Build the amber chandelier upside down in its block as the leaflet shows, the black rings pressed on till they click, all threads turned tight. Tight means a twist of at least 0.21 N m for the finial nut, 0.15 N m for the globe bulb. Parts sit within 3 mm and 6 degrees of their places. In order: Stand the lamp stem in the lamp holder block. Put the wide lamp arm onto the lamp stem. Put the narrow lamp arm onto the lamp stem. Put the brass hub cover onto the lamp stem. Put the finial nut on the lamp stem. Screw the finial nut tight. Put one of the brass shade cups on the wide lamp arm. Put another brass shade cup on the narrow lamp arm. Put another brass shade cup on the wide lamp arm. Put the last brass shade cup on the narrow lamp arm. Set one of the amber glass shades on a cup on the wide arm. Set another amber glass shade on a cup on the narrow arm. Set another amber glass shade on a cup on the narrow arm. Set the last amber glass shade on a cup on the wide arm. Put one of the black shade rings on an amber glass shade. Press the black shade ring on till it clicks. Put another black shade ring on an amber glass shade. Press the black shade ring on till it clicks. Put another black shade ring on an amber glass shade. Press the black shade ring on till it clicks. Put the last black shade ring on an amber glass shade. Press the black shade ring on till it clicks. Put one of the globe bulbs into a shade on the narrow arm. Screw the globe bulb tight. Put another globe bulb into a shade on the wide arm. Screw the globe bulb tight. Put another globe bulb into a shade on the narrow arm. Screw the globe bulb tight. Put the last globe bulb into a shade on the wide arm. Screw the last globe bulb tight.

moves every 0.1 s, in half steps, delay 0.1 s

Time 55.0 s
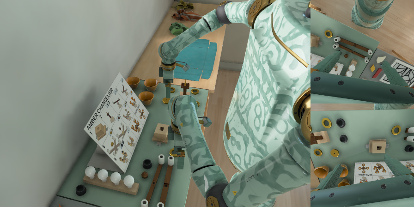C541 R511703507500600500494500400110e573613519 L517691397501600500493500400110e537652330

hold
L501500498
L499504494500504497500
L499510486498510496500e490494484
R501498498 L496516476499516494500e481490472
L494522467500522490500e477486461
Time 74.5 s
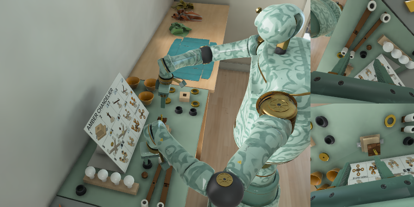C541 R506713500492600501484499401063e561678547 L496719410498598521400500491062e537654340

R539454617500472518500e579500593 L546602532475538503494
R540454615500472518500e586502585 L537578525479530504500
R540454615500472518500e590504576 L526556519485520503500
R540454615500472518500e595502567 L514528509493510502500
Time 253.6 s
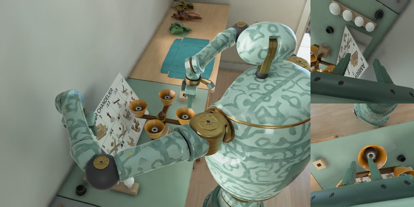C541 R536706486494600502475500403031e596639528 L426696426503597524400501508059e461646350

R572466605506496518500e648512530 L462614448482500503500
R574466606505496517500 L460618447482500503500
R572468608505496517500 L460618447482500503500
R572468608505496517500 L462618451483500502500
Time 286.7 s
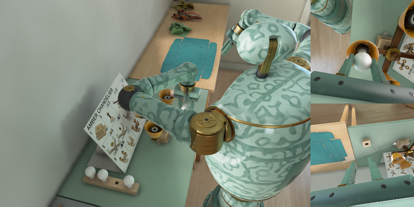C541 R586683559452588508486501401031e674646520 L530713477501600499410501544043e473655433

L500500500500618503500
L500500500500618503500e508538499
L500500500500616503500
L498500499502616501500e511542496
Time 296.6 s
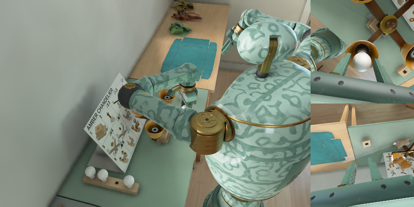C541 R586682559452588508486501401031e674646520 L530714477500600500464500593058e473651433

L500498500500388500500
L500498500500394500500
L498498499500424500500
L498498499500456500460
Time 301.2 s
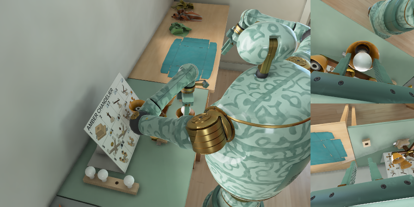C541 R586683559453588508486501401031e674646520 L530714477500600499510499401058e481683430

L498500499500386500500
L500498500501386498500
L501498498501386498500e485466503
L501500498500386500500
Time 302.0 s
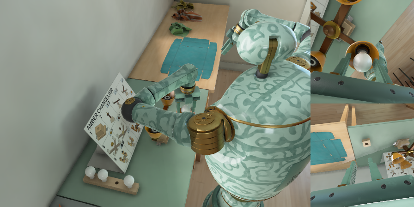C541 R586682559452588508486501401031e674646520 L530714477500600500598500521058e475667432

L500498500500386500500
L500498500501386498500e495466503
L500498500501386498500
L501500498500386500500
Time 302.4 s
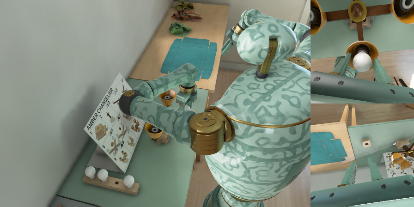C541 R586683559453588508486501401031e674646520 L530714477501600500550500587058e473659432

L500498500500386500500e501466506
L500498500500386500500
L500500500500386500500
L500500500500386500500
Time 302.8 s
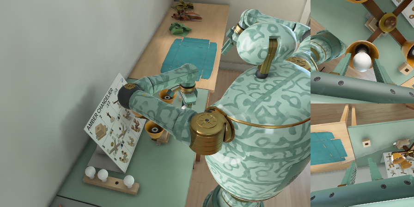C541 R586683559453588508486501401031e674646520 L530714477500600500469500595058e473652433

L501498498500386500500e503470503
L501498498500386500500
L501498498501392498500
L498500499501422498500
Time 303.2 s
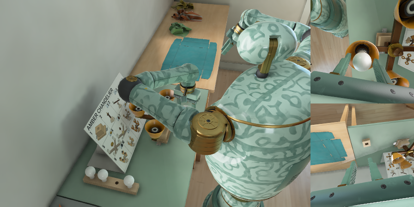C541 R586682559452588508486501401031e674646520 L530714477500600499409500540058e474644434

L498498499500458500460
L500498500500484500460
L500500500500496500460
L498500499500500500490
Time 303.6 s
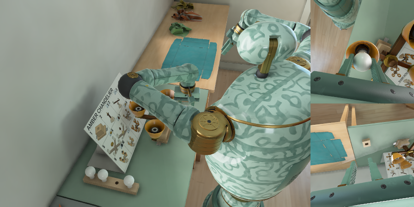C541 R586683559453588508486501401031e674646520 L530714477500600500401500513043e474641434

L498500499500500500490
L498500499500500500490
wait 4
L500500500500548500500
L500500500499594502500
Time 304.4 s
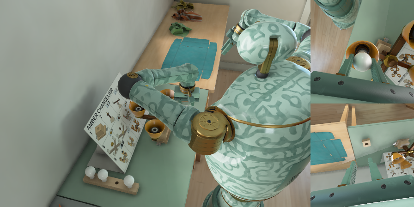C541 R586682559452588508486501401031e674646520 L530714477501600500401501516043e474641434

L501500498499614502500
L501500498500616500500e495542496
L501500498500616500500
L501500498500616500500
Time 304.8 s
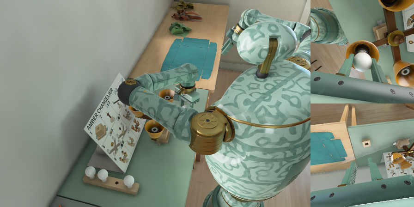C541 R586683559453588508486501401031e674646520 L530714477500600499445501584043e473648434

L501500498500614500500
L500500500500614500500
L498500499500614500500e502542494
L498500499500616500500
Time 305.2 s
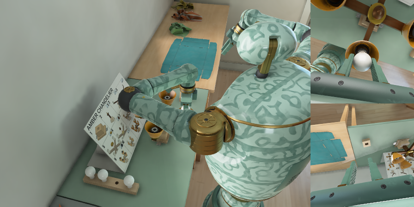C541 R586682559452588508486501401031e674646520 L530714477501600499526501597043e473655433

L500500497502616501500
L501500498500616503500
L500500500499616502500e508536499
L500500500499614502500
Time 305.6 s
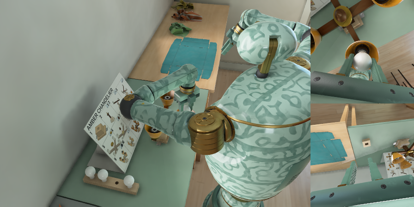C541 R586683559453588508486501401031e674646520 L530715477501600499590500544043e474663432

L498500499502614501500
L498500499502614501500
L500500500500616503500e513538497
L500500500500616503500
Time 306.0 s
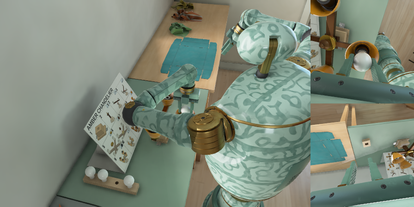C541 R586682559453588508486501401031e674646520 L530715477501600499593499462043e475671431

L499500502500614503500
L499500502502608501500e517536495
L500500500502578501500
L500500500502544501500
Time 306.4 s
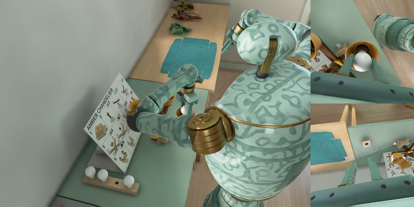C541 R586682559452588508486501401031e674646520 L530715477501600499538499407043e479679430

L500500500502520501500
hold
hold
hold
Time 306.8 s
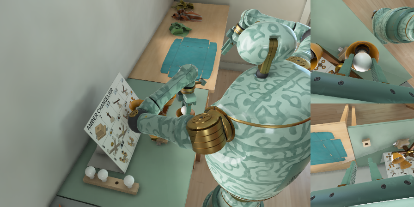C541 R586682559453588508486501401031e674646520 L530715477500600499526499403043e480680430

L499498502502500501515
hold
L500500500
hold
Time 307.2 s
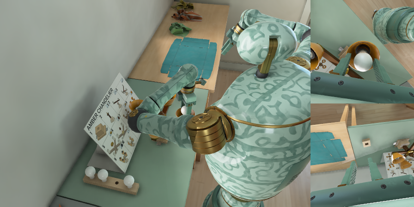C541 R586683559453588508486501401031e674646520 L530715477500600499526499403058e479680430

hold
hold
L501468498
L500440497
L494430495500492500500
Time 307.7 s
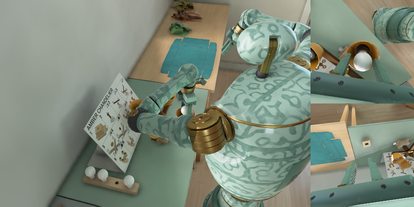C541 R586683559453588508486501401031e674646520 L530713477500600500526500403058e479678431

L483440489498482499500
L463462475498462499500e465460474
L443482462501440498500
L425494449500418500500
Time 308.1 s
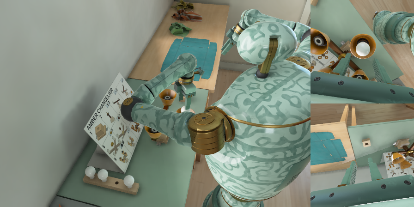C541 R586683559452588508486501401031e674646520 L526700474500600499540499408058e473665430

L411498441500404500500
L404498437500398500500
L402500436500396500500
L402500436500396500500e464476386
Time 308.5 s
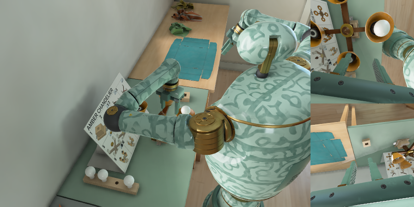C541 R586683559452588508486501401031e674646520 L508700463500600500588500453058e460659410

L405500436498396499500e476480387
L405498436498394499500e486478388
L404498437499396502500
L402500436499396502500
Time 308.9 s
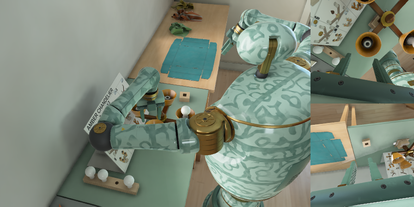C541 R586682559452588508486501401031e674646520 L488700449501600500596499528058e454654386

L402500436499396502500
L405498436499396502500
L405498436499396502497
L404498437500398500500
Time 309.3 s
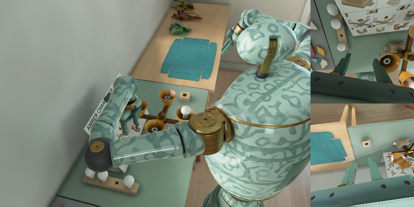C541 R586682559452588508486501401031e674646520 L467700436500600499548500587058e456650365

L405500439500398500500
L413502442499406502500
L424506448499416502500
L442522461499436502500
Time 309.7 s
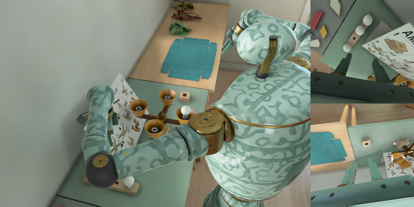C541 R586682559452588508486501401031e674646520 L447700423501600499476501597055e460649352

L457544473499454502500
L473578483502472501500
L483606489502484501500
L494618495
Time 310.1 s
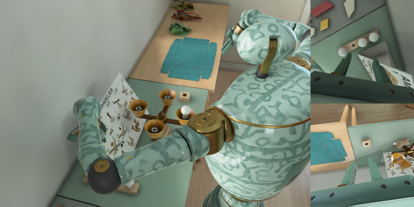C541 R586682559452588508486501401031e674646520 L437710416501600499442501581055e462650349

L500614500
L502592501
L502566501
L503534500
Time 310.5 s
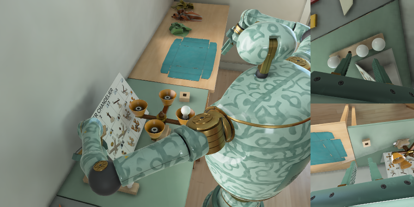C541 R586682559453588508486501401031e674646520 L436733415500600499440501580055e461655351

L503512500500500500500
L502500501
hold
hold
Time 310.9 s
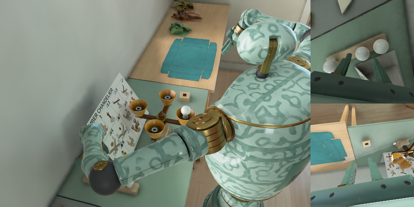C541 R586682559453588508486501401031e674646520 L436737415500600499440501580055e461657352

hold
L502524501
L502550501
L502558501500498500500e495514519
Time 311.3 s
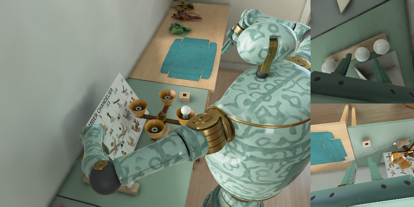C541 R586682559452588508486501401031e674646520 L436741415500600499440501580055e460657353

L500548500
L500528500
L501514498
hold
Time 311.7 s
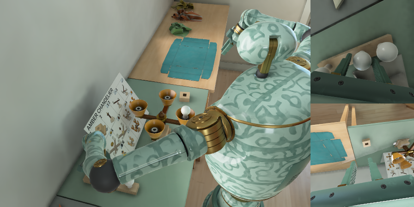C541 R586683559453588508486501401031e674646520 L436749416500600499439501579055e460660356

hold
L500498500502500501460
L500498500502500501460
L501500498500500500460
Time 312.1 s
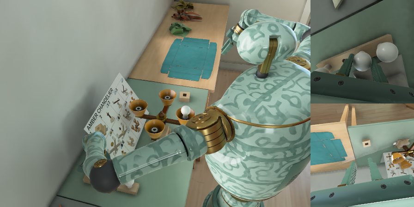C541 R586682559453588508486501401031e674646520 L436750416500600500439500579043e460660356

L501500498500500500490
L500498500500500500490
L500498500500500500490
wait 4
L501468498
L501434498
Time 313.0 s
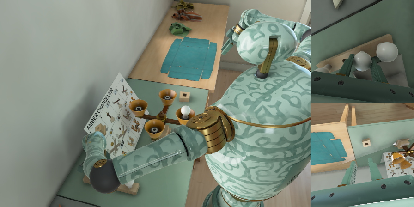C541 R586682559453588508486501401031e674646520 L436749416500600500439500579042e460660356

L501402498
L500380500
L502370501
L505368504498498499500
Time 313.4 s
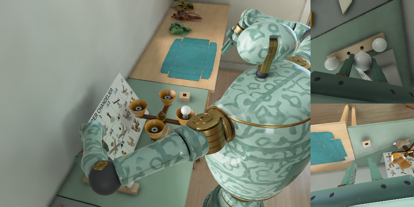C541 R586682559453588508486501401031e674646520 L436730416499600500439500579042e461654351

L513380513498490499500
L520396526498478499500
L534428543498466499500
L545458559498456499500
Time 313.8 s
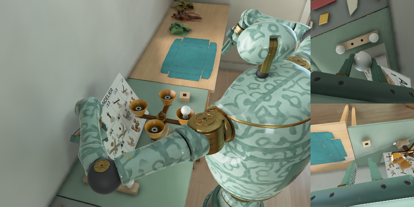C541 R586682559453588508486501401031e674646520 L438705418499600500433500574042e461650350

L561482580501440498500e477492564
L574492596501426498500
L580496604501420498500
L582500605501420498500
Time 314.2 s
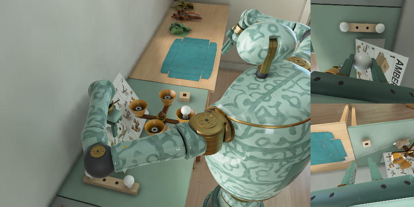C541 R586682559453588508486501401031e674646520 L451700435500600499408500540042e456648363

L582500605503418500500
L582498605503416500500
L584498606501416498500
L582498608501416498500
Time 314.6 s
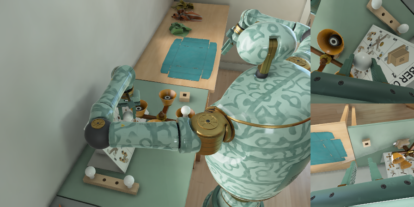C541 R586682559453588508486501401031e674646520 L468700457500600499402500481042e454645386

L582498608503416500500
L582498605503418500500
L582498605503418500500
L582498608503416500500
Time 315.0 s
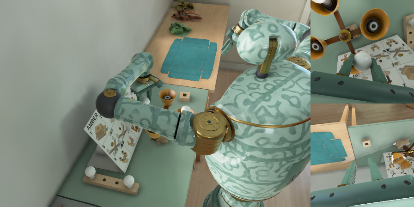C541 R586683559453588508486501401031e674646520 L485700480500600499430499429042e461639412

L582500608503416500500
L580500604503420500500
L569502590503430500500
L554508573504444498500
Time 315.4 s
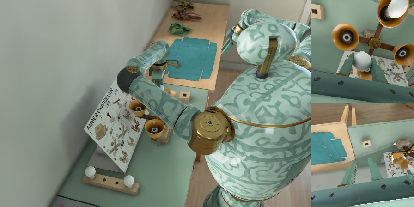C541 R586683559453588508486501401031e674646520 L502700502500600498483498402042e477634436

L533522548504464498500
L517532524503480500500
L507524511
hold
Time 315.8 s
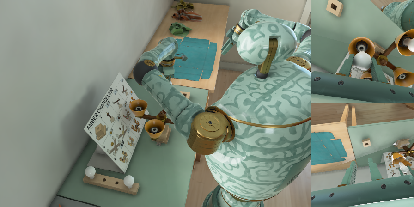C541 R586683559453588508486501401031e674646520 L511704513500600499512499401042e488636446

L500500500
hold
hold
L500504497
L500508497
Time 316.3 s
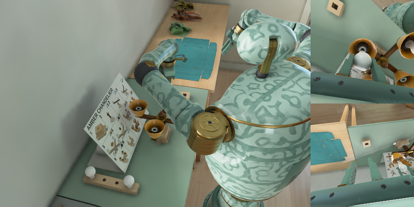C541 R586682559453588508486501401031e674646520 L511705514500600500513500401042e488636446

L498512499
L498512499
L500510500498500499500
L501510498
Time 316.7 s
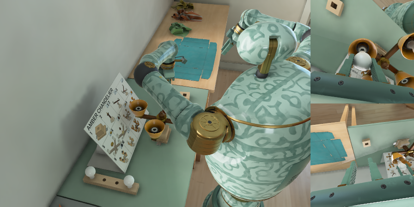C541 R586683559453588508486501401031e674646520 L510708513500600500513500401042e488638446

L501510498
L498510499
L498510499
L501512498
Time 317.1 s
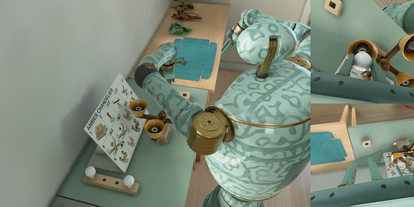C541 R586683559453588508486501401031e674646520 L510710513501600499513499401042e488639446

L501512498
L501510498
hold
hold
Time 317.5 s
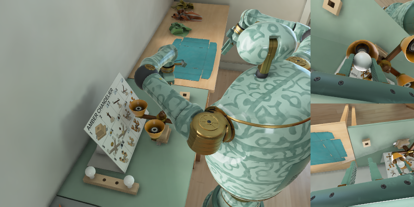C541 R586683559453588508486501401031e674646520 L511713513501600499513499401042e488641447

hold
L498502499
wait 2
L500504500502548501500
L500504500502596501500
L500504500501618498500
